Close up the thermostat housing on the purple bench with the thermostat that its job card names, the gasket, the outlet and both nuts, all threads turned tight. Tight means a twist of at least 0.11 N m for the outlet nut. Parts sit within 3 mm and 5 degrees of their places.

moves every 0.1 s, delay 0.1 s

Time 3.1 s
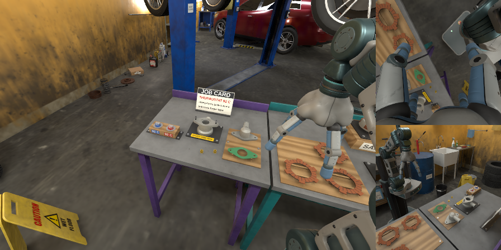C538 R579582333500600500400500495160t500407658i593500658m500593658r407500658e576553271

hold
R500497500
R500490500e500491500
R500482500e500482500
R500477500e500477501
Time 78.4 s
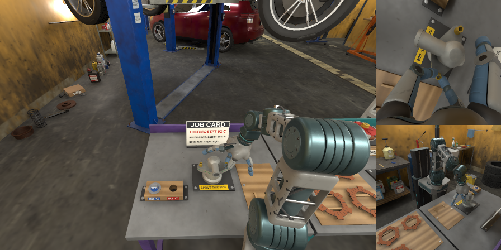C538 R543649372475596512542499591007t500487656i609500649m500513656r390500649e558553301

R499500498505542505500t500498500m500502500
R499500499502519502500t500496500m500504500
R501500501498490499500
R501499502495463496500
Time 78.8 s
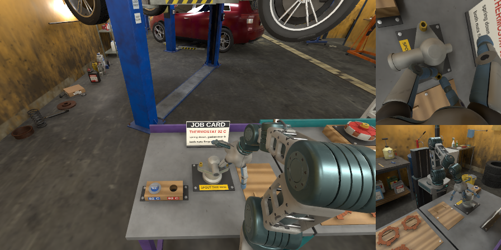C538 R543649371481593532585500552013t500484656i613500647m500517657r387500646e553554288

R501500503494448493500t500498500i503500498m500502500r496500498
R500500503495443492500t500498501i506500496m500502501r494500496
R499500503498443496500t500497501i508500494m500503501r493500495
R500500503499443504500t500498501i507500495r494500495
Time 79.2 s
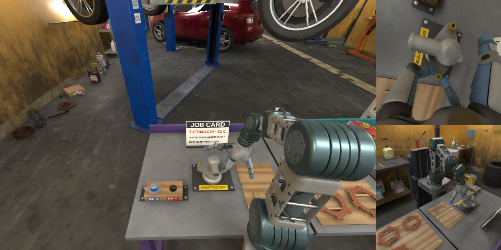C538 R543649372475596510536499593019t500481656i616500645m500519657r383500644e558553302

R502501503498443510500i505500496r495500496
R501501504496443512500i504500497m500499500r496500497
R500501503496443510500t500504500m500495500
R498502503497444505500
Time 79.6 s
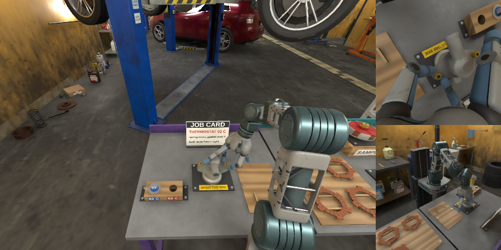C538 R543649372468593483454501589022t500479657i623500639m500521657r377500639e564558322

R498501502499458501500t500504500m500495500
R498501500500480500500t500504500m500499500
Rt500504501m500502501
Rt500504500
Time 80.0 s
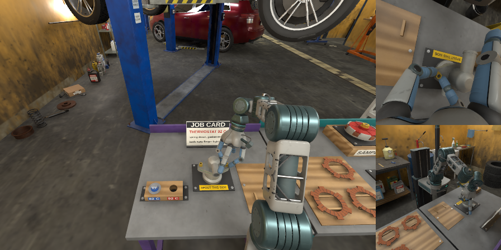C538 R543649373480591465412499548012t500484657i624500638m500515657r376500638e563564333

R499501499499516499500t500505500
R500501498499538499500t500503498m500495498
R500500497502553497500t500509495i497500503m500487494r503500503
R499500496505558492500t500514491i494500506m500479489r507500506
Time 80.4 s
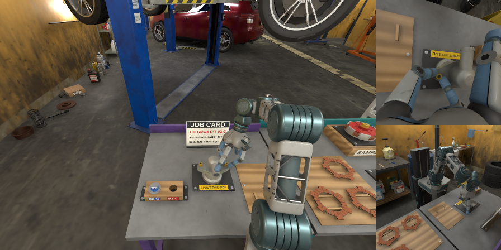C538 R543649372473591470426500567010t500486658i624500638m500516657r376500638e565563330

R498500496505559488500t500515491i493500506m500479488r507500506
R498499497502558488500i492500506r507500506
R499499498501558495500i493500506r507500505e486492458
R499500498502558503500t500513493i494500505m500481489r506500505
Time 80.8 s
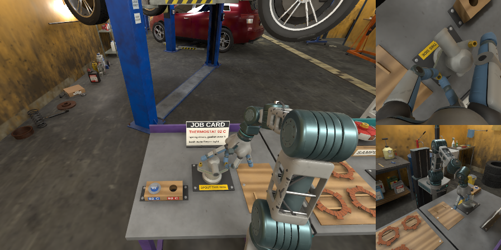C538 R543649372473596500501501600007t500488657i617500645m500514657r383500644e560554310

R499500498504557507500t500506497i499500501m500491495r501500501
R499500498506557507500t500499500i504500497m500501500r496500497
R499500499505542505500t500497500m500503500
R500501499503520502500t500496500m500504500
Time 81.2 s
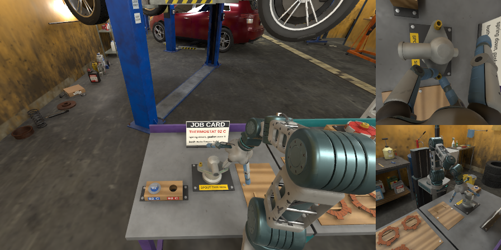C538 R543649371477594526575500566009t500487657i613500647m500515657r386500647e554553292

Rt500493500i504500497m500505500r496500497
R500500500500500500500t500493500i505500495m500504500r495500496
Rt500493501i506500495r494500495
Rt500495501i505500496
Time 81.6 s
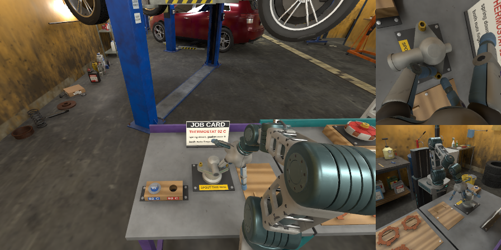C538 R543649371481593532586500551021t500480656i618500643m500520657r381500643e552554288

Ri503500497r497500497
R500500501498485498500t500498501i502500498m500500501r498500498
R500500502495463496500
R502501504494448493500t500500501i501500499
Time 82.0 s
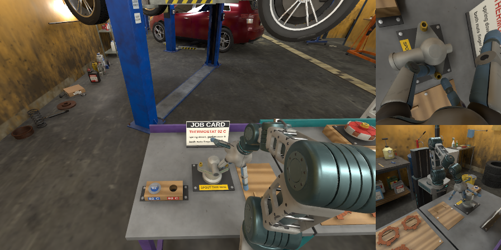C538 R543648371479593530581500558026t500476657i623500639m500521657r377500639e553553290

R501501503495443492500
R500501502498443496500t500501501
R500500503499443503500t500502500
R502500503498443509500t500502499
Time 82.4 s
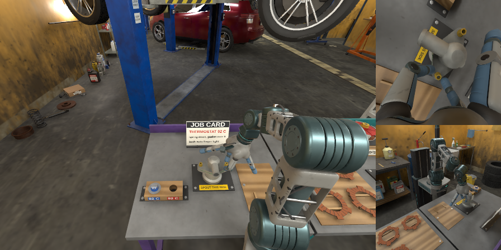C538 R543649372474597504515500599026t500476658i624500639m500521658r376500638e559553306

R501501504496444513500t500503499m500498500
R499502504496444510500t500506500m500494500
R499502503497444505500t500505500
R497501501499458501500t500505500m500495500
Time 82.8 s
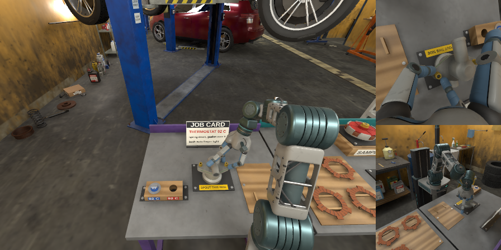C538 R543649372469592475437500578019t500480658i624500638m500519658r376500638e565561327

R497501500499480500500t500506500m500501500
Rt500502499m500501500
Rt500506497i499500501m500491496r501500501
R499501499500515499500t500510493i496500504m500481490r504500504
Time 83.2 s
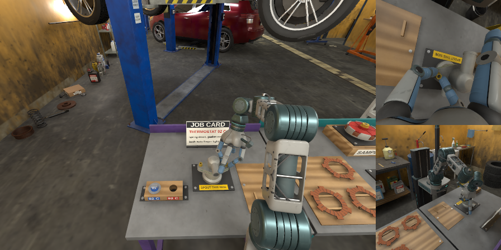C538 R543649373480591464412499548011t500486658i624500638m500516657r376500638e563565334

R501500498500538499500t500513492i493500506m500476487r507500506
R502500496502554497500i493500506m500479488r507500506
R500499496505558492500i493500506m500480488r507500506
R499499496504558488500i493500505r507500505e489479444
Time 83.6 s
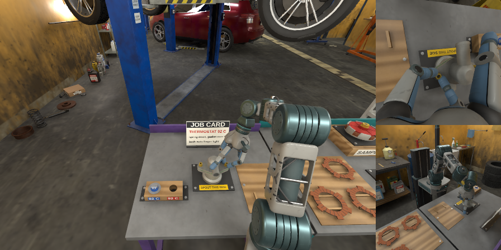C538 R543649372468592477442500581007t500486656i618500643m500513656r382500643e565560326

R499499497502558488500i494500504r506500504
R499499497501558494500i495500504r505500504
R499500497502558502500t500512494i494500504m500481489r506500504
R499500497504557507500t500506497i498500501m500490495r502500501
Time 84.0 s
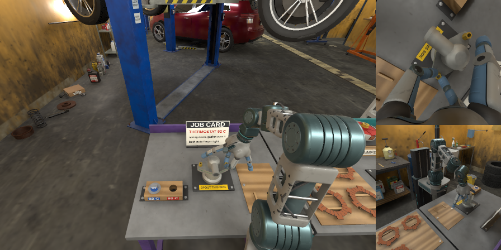C538 R543649372475597506522500598007t500486656i611500649m500513656r389500649e559553305

R499500497506556508500t500499500i503500498m500501500r497500498
R499500498505542505500t500497500i504500497m500502500r496500497
R499500499503520502500t500496500m500504500
R500500501499490499500t500496500m500503499
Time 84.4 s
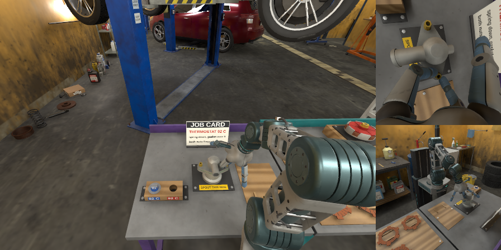C538 R543649371479593529580500560011t500485656i610500649m500515657r390500649e553553289

R501500502495463496500
R502500503494448493500t500499500i501500499r499500499
R501500503495443492500t500499500i507500495m500502500r493500495
R499500502498443496500t500498501i508500494m500502501r492500494
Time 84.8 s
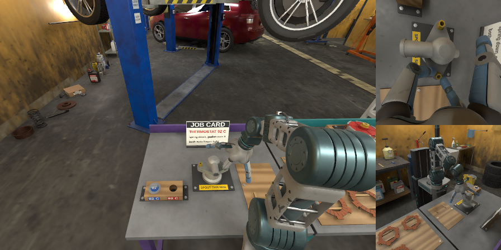C538 R543649372475595517555499584018t500481656i612500648m500518656r388500648e557553298

R500500503499443503500i508500494m500502501r492500494
R502501503498443509500i506500495r494500495
R501501504496443512500t500501500i505500495r495500495
R500501504496444510500t500505500m500496500
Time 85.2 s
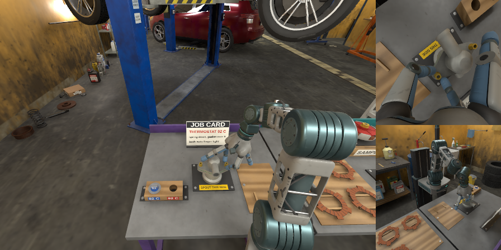C538 R543649372470595491474501596022t500479657i621500641m500520657r379500641e563556315

R498502503497444505500r498500498
R497501501499458501500t500505500m500496500
R497501500499480500500t500505500m500496500
R499500499t500501500m500501501
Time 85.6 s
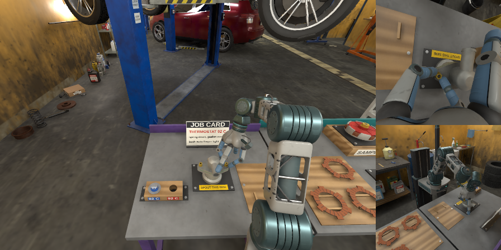C538 R543649372479591466414500552013t500484657i624500639m500516657r376500638e564564333

Rt500505496i499500501m500493496r503500502
R500501499500516499500t500510494i496500504m500484491r507500506
R501500498500538499500t500514492i493500506m500479487
R501499497503553497500t500511494i493500506m500485491r507500505
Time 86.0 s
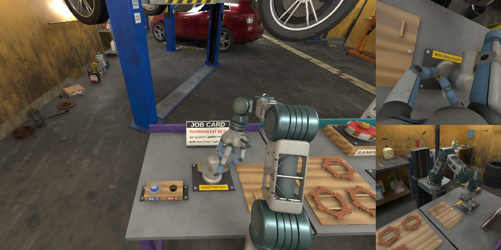C538 R543649372478591466416500554009t500485657i622500640m500514656r379500640e564564333

R500499497505557492500t500512493i493500506m500483490r507500505
R499499496504557489500i493500505m500482489r507500505e490480446
R499499497502556489500i494500504r507500505
R500499497501556495500i495500503r507500505
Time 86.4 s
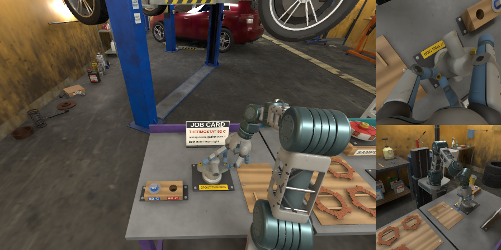C538 R543649372470595493481501598008t500487656i614500647m500514655r387500647e563555314

R500499497502557502500t500511494i494500504m500483490r507500504
R500499497504557507500t500505498i499500501m500491496r501500501
R499500497506556507500t500499500i503500498m500501500r496500497
R499500498505542505500t500498500m500502500
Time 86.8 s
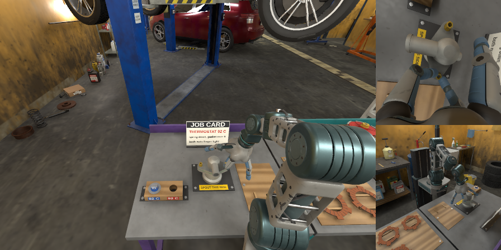C538 R543649371475595519560499580008t500487656i608500651m500514656r394500651e557553296

R499500499502520503500t500497500m500503500
hold
Rt500498500m500501499
hold
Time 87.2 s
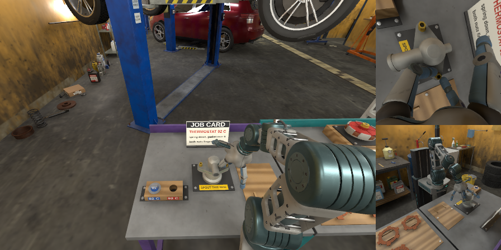C538 R543649371480593532586501551014t500484656i612500648m500517656r389500648e552554288

R500500500t500498500i503500498m500501500r496500498
Rt500497501i508500494m500502501r493500495
R500500501498485498500i509500493m500503501r492500494
R500499502496463495500t500498501m500502501r493500495
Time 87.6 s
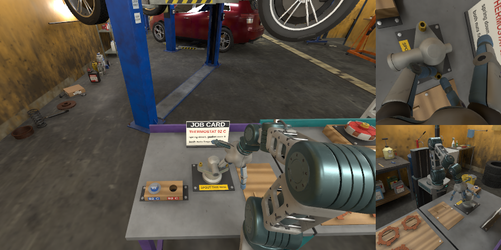C538 R543649371480593532586500552018t500481656i615500646m500518656r386500646e553554288

R502500503494448493500r495500496
R501500503495443492500i502500498m500501501
R500500503498443496500t500499500r499500499
R500501503499443503500i502500498r499500499
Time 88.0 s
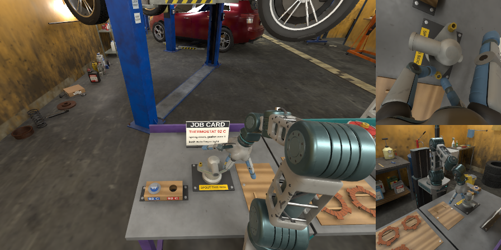C538 R543649371475596510535499594021t500480657i621500641m500520657r378500640e558553302

R502501503498444509500r499500499
R501501504496444513500i502500498m500499500r498500498
R500501504495444510500t500504500m500495500
R498502503497443505500
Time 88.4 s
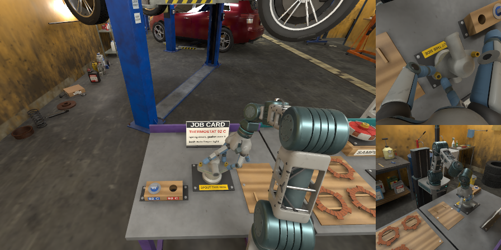C538 R543648372468593483454501589023t500479657i623500639m500521657r377500639e565558321

R497501501499458501500t500504500m500495500
R497501500500480500500t500504500m500496500
R499500499t500504501m500502501
Rt500500501m500501500
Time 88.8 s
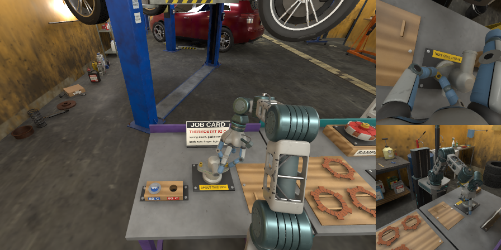C538 R543649373480591465412500548012t500484657i624500638m500515657r376500638e563565334

R500501498499516499500t500504497i498500502m500491495r501500501
R500501497500538499500t500509493i495500505m500482490r504500504
R501500497502554497500t500513491i493500506m500478487r507500506
R500499496505558492500t500513493i493500505m500480489r507500506
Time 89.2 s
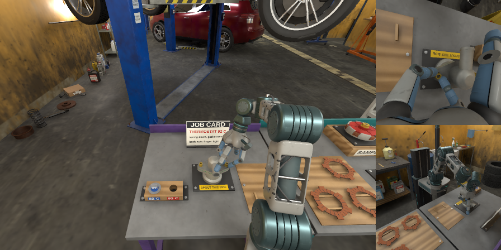C538 R543649372473591470426500567010t500485657i622500640m500514656r377500639e565562330

R499499496504558489500i493500505r507500506
R498499496502558489500i493500505r507500505e485485450
R499499497501558494500i493500505r506500505
R499499497502558502500t500512494i493500504m500481489r505500503
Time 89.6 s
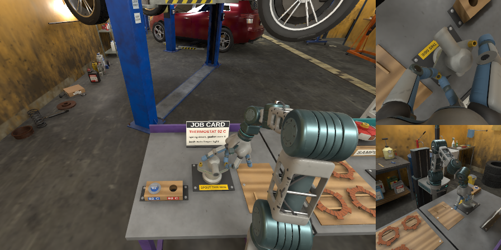C538 R543649372472596499501501600009t500485656i614500646m500514656r386500647e561554310

R499500497504558507500t500506497i499500500m500491495r500500501
R499500497506557507500t500499500i504500497m500500499r497500498
R498500498505541505500t500497500m500502500
Rt500496500m500503500
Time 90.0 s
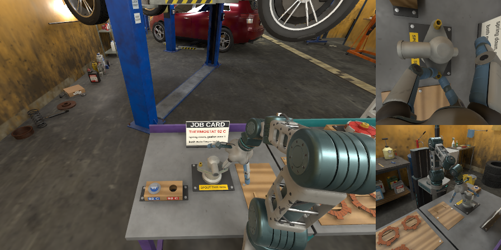C538 R543649371477594526575500566011t500485656i610500648m500515656r388500648e555553292

R501500501498487499500r499500499
R501500502495462495500t500499500
R501500503495448493500
R500500503496444493500t500499500i503500498m500502500r497500498
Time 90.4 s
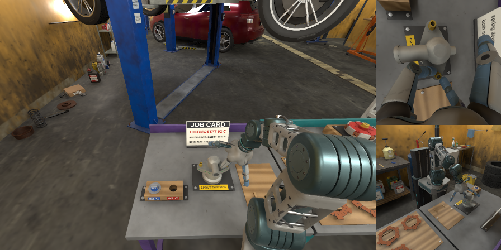C538 R543649372476594523569500573017t500481656i613500647m500517657r386500647e556553294

R501500503498443497500i506500496r495500496
R501500503499444503500t500498501i507500495m500503501r494500495
R502501502499455507500i507500495r494500495
R501501501499471506500i505500496m500502501r494500495
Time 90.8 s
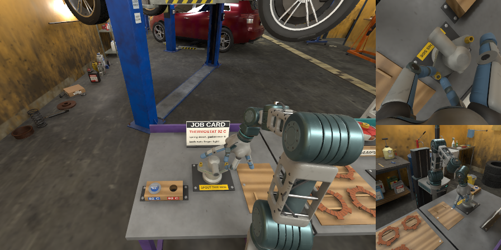C538 R543649372472596497492500600020t500480656i618500643m500519657r382500644e562554311

R500500501500486503500i504500497
Rt500499500
hold
Ri501500499r499500499
